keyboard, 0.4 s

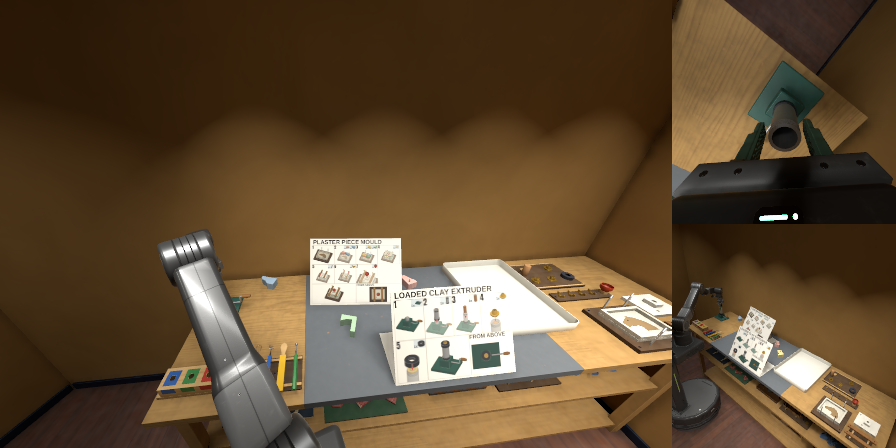R -501 658 715, 0 100 -1, -73 1 68, 52. Base. Camera 796, 0 45 89, 100 0 0

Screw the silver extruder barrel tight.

> x23
